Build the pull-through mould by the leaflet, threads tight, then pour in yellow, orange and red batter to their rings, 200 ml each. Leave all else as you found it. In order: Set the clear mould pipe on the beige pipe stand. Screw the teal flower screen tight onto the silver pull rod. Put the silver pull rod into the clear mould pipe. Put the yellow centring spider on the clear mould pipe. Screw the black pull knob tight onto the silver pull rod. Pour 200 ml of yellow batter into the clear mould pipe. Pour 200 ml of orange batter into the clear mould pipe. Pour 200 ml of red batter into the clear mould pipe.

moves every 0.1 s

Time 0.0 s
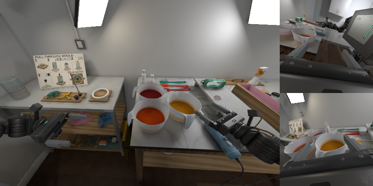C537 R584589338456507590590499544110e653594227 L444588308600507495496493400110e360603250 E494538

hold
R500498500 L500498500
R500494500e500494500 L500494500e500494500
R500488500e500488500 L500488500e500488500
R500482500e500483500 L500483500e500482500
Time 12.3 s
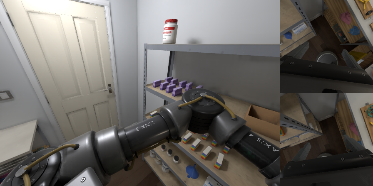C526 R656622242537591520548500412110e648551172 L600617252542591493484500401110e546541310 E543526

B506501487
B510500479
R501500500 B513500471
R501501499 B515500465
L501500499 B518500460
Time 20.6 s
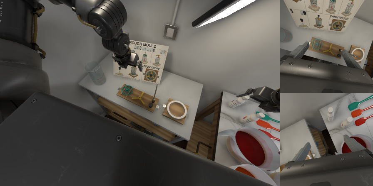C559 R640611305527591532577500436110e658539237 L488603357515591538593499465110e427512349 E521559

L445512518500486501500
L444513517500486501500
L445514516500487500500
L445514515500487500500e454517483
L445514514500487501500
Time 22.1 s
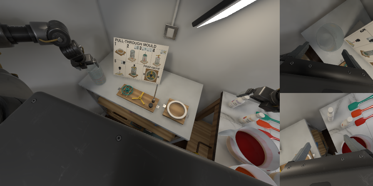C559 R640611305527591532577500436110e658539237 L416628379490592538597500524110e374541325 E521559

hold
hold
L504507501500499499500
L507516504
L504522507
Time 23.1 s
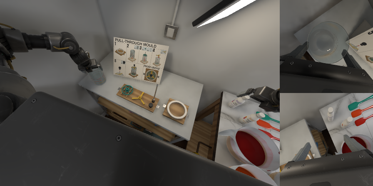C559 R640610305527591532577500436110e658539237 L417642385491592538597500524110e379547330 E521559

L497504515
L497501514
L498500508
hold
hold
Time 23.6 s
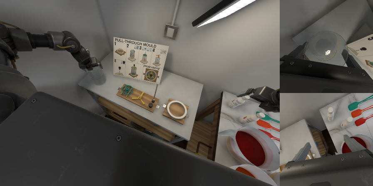C559 R640610305527591532577500436110e658539237 L416643391490592538597500525110e380548332 E521559

L500500500500500500460
L500500500500500500460
L500500500500500500460
L500499500500500500460
L500499500500500500490
L500500500500500500490
L500500500500500500490
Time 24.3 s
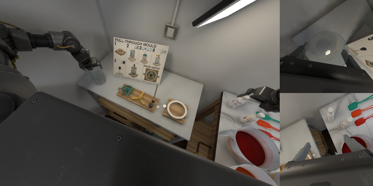C559 R640610305527591532577500436110e658539237 L416643391491592538597500524106e380548332 E521559

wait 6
L499500501
hold
hold
hold
L500489500
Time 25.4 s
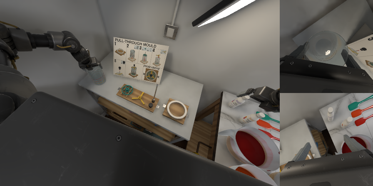C559 R640610305527591532577500436110e658539237 L415643391491592538597500524106e380548332 E521559

L500476500
L501465500
L502459498
L510459493500502500500e498483497
L521464488500504500500e502482500
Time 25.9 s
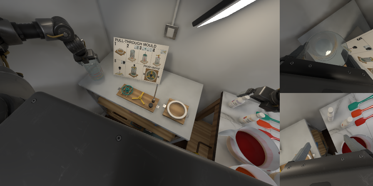C559 R640610305527591532577500436110e658539237 L417626390491592538597500523106e378541329 E521559

L532472482500506500500
L539478477500507500500
L543480475500508500500
L544481474500509500500e521480515
L544482474500509500500e525475516
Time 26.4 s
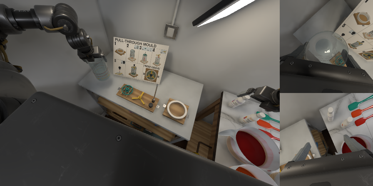C559 R640610305527591532577500436110e658539237 L436614379496592539599500511106e384533334 E521559

L544483476500508500500e530473517
L546486478499508500500e537470518
L548488480499509500500e542471518
L550490484500509500500e545478518
L551492487500509500500e548484517
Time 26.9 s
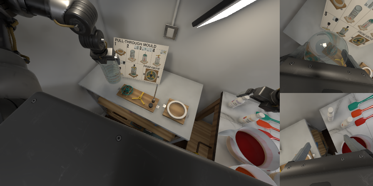C559 R640611305527591532577500436110e658539237 L461607368502592539600500495106e404520343 E521559

L552496492500508500500e549490517
L552499495500508500500e550493515
L552502499499507499500e548497512
L551504502500507499500e546499509
L551507505500507500500
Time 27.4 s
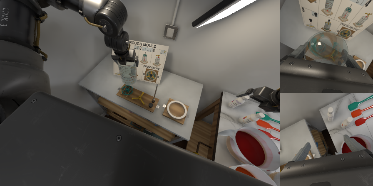C559 R640611305527591532577500436110e658539237 L488607366507592538598500482106e430516351 E521559

L550508507500507500500
L550509508500506499500
L550509508501506499500
L550509507501507500500
L550509503500507500500
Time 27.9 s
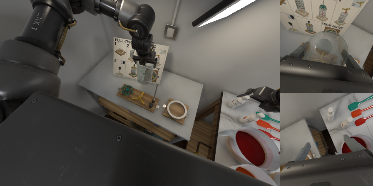C559 R640610305527591532577500436110e658539237 L515613370511592537595500470106e453522353 E521559

L551509498500507499500
L550508493501508499500
L548508485501509500500
L545508478500509500500
L541508471500509499500
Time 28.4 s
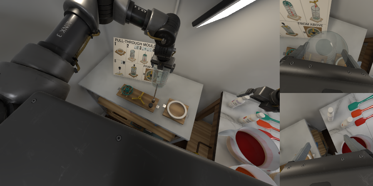C559 R640611305527591532577500436110e658539237 L541618365517592535590500456106e475528350 E521559

L537507465500509499500
L532507460500508500500
L528506457500508500500
L526505455500508500500
L525505454500508500500
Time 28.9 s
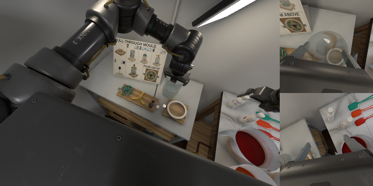C559 R640611305527591532577500436110e658539237 L558622344522592532582500443106e492531343 E521559

L523505454500508500500
L522505454500508500500e529503480
L520508459500508500500e527504480
L517511466500506500500e522507483
L510515480e514512490
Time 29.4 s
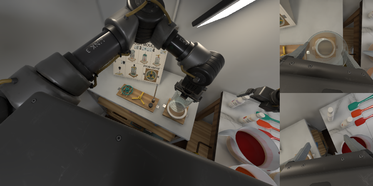C559 R640610305527591532577500436110e658539237 L569626322526592529574500433106e507534333 E521559

L503516493500501499500e506513497
L499512500e500508501
hold
L499499500
hold
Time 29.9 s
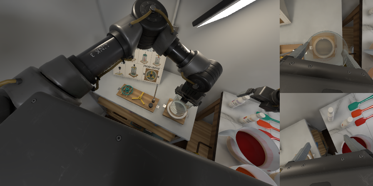C559 R640610305527591532577500436110e658539236 L570631320527592528573499432106e508538332 E521559

hold
hold
L499501500
L499503500
L499504499
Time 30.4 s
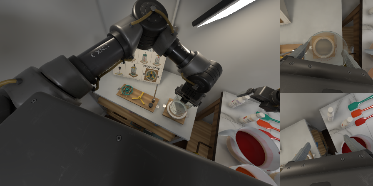C559 R640610305527591532577500436110e658539237 L570631320527592529573499432106e508538332 E521559

L499505499
L499505499
L499505499
L499505499
L499505499
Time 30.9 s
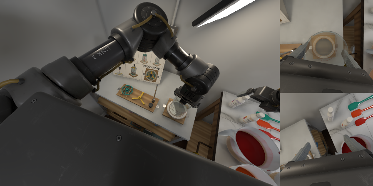C559 R640610305527591532577500436110e658539237 L570635320527592529573500432106e509541332 E521559

L500505499
L500505499
L499505500
L499505500
L499505500
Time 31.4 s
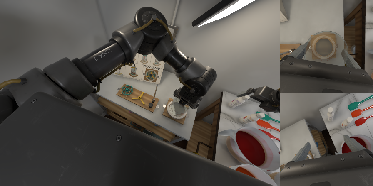C559 R640610305527591532577500436110e658539237 L570638320527592528573499432106e509543332 E521559

L499505500
L500505500
L500499500
hold
hold
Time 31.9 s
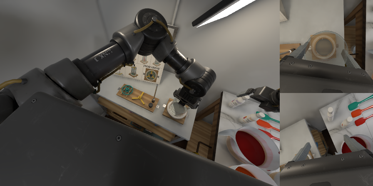C559 R640610305527591532577500436110e658539237 L570638320527592529573500432106e509544332 E521559

hold
hold
hold
L499500500500500500510
hold
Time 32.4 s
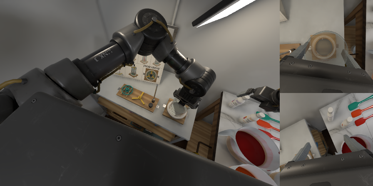C559 R640610305527591532577500436110e658539237 L570638320527592529573500432106e509544332 E521559

hold
L500500500
hold
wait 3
L497490497
R498499501 L494481494
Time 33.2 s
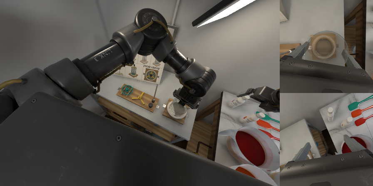C559 R640610305527591532577500436110e658539237 L570637319527592528573500432110e509543332 E521559

R490498507499497500500e496493512 L492474492
R480497514498493500500e492486522 L492471491
R469496524497490500500e486476534 L493464494
R461495531496487500500e479469543 L494459498
R456493534495485499500e472465548 L495457509501501500500
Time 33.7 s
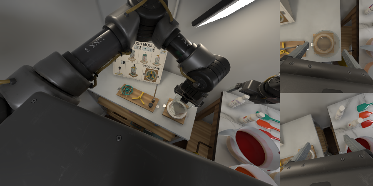C559 R628609314522592532585497448110e652530251 L566620316527592529573500432110e506530332 E521559

R454493533495485499500e468465546 L495460522502501498500
R452493531495484500500e466472543 L493471538503502496500
R451493528495484500500 L491484549504503495500
R448493521494483500500 L490492554504503495500
R445492514494482500500 L488495554504503495500
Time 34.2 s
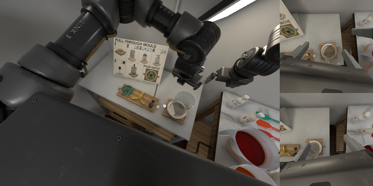C559 R603606329515595528597492475110e635518273 L563607336534588532570499429110e491522341 E521559

R444491505494482500500 L481497552505503494500
R444491496495482500500e468487523 L474500547506503493500
R444492488495483500500e470486519 L465504538506503493500e445511521
R445492482494483500497 L459509532506503493500e440515519
R447493482494483500500 L455513524505503494500e436519516
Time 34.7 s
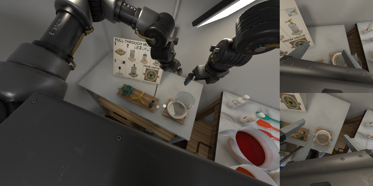C559 R573601326507597521599491508110e618511286 L548608359546580538566498425110e463528353 E521559

R449495485494483500485 L452516518505503494495e435522511
R452499492494483500500 L451517512505503495500e434525506
R455503499494483500482 L450518507504503495489e432528501
R459507507494482501500 L450520502504502495500e431533496
R462510513494482501474 L450521497504502495490e430534488
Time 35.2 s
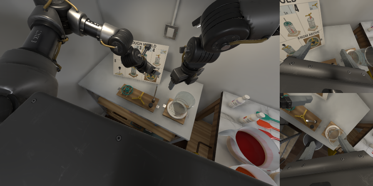C559 R548601324502599512591493540077e600510295 L522617365555572542562499421098e428541355 E521559

R466512518494482500500 L452521493503502496500e431536482
R468514521494482500471 L452521490503502497490e432535475
R469515523495482500500 L453521488503502497500e436534468
R471516522495484500490 L452523487503502497489e438531462
R480517515497489500500 L452522487503502496500e444525458
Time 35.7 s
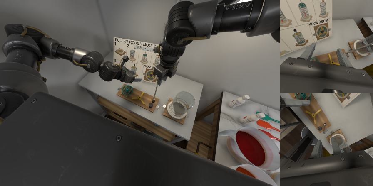C559 R531609335500600501574499568030e580517303 L496629359561566544559499419067e394559341 E521559

R490517508499494500500 L452521486503502496490
R498511502 L453521486503502497500
L455521487503502497490
R502500499 L457524488503502497500
L461527490503501497500
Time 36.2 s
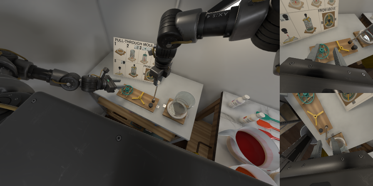C559 R528614337500600500570500571030e576520305 L472640353566561545556500417047e371564320 E521559

L479531497502501498500
L498533504
L509530508
L510522507500500500497
L507511503
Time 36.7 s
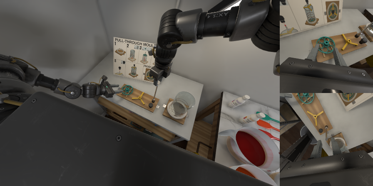C559 R528614336500600500570500571030e576520305 L468656354567558545556500417047e375572321 E521559

R500499499 L502503500500500500497
hold
hold
hold
hold
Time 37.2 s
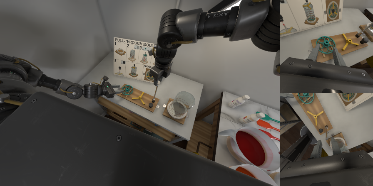C559 R529614337500600500570500571030e576520305 L469656354568558545556500417044e376573322 E521559

hold
R501508499 L506505502e508504507
R502516498 L512509506
R502521499 L516512509
R502523500 L516513510
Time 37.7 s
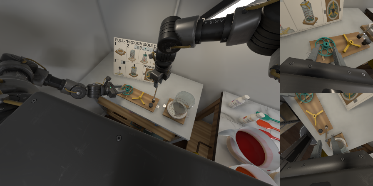C559 R529619336500600500570500571030e577524306 L473660356568558545555500417044e380576325 E521559

R501523500 L515512509
R500523499 L514511508
R500521499 L512510507
R499517499 L510508507
R500510500 L506505504
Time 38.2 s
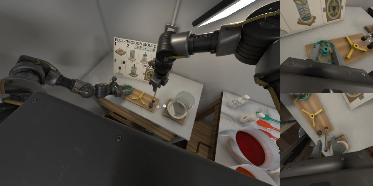C559 R529631336500600500570500571030e576532308 L480666361568558545555500417044e387581329 E521559

hold
hold
R500500499500500500470 L500499499501500500460
L500500500500500500460
L501500500500500500460
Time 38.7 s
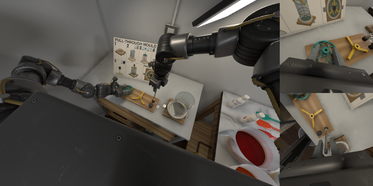C559 R529632336500600500570500571016e576533308 L480666361567558545556500417037e388582330 E521559

L501500500500500500463
hold
hold
hold
L500500500
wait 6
R500500501
hold
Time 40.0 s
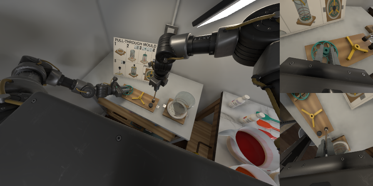C559 R529632337500600500570500571007e576533308 L481666361567558545556500417020e388582330 E521559

hold
hold
R500490500
R500480500 L500498500
R500471500500499500500 L500490500
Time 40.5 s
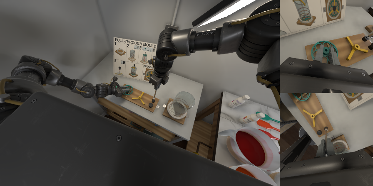C559 R529626336500600500570500571007e576530307 L480665361567558545556500417020e387582329 E521559

R499467500500497500500 L501480499
R496465501500493500500 L505474497
R494467502500488500500 L511474495e498488504
R492472503500484500500 L522484490500501499500e509498509
R492478504500483500500 L532494485500502499500
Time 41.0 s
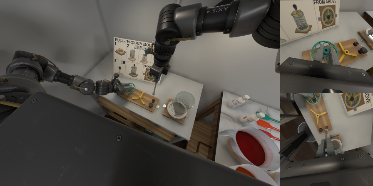C559 R527610338500600500555500584007e574518305 L487655358568558545555500416020e387577331 E521559

R493483503500486500500 L537500483500502500500
R496487503501489500500 L538501482
R498492501 L538501482500502500500
R499498499500498500500 L537500482
R500500499 L537500482500502500500e531515510
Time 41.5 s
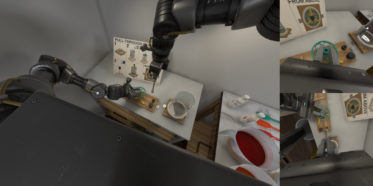C559 R525605338500600500543499590007e571513303 L507655349569558543552500415020e400586336 E521559

L537501482e533515509
L536501483500502500500e533516507
L535501483e531516505
L530500485500501500500e528514503
L524500488500501500500e522510502
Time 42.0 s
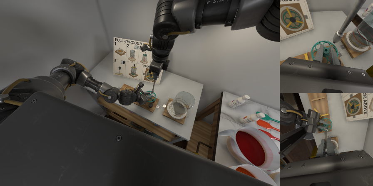C559 R525606338500600500543500590007e571513303 L524656340571558541550500413020e417594340 E521559

L513500493e512505501
Le504501500
hold
hold
R500508500
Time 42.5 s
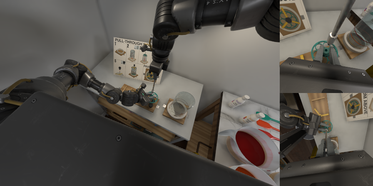C559 R525606338500600500543499590007e571514303 L526656339571558540549500413020e420596340 E521559

R501515500
R501518500
R501515501
R500512500
R500509499500500501500
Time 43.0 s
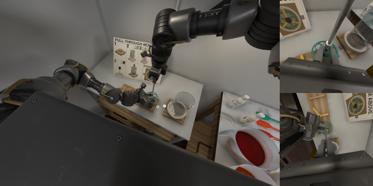C559 R525614339500600500543500590007e571519305 L526656339571558540549500413020e420596340 E521559

R500507499
R501505500
R500504500
R500504500
R500504500
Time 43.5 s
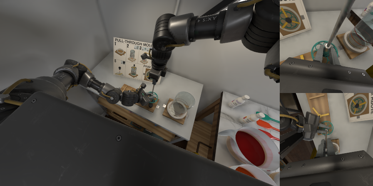C559 R525617339499600500543500590007e571521306 L526656339571558540549500413020e420596340 E521559

R500504500
hold
hold
hold
R500500500500521500500
R500500500500542500500
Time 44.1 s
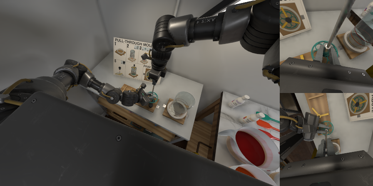C559 R525618339500600500553500585007e572523306 L526656339571558540549500413020e420596340 E521559

R500501500500551500500
R500501500500551500500
R500501500500551500500e503510502
R500500500500551500500e500501500
R500500499500551500500
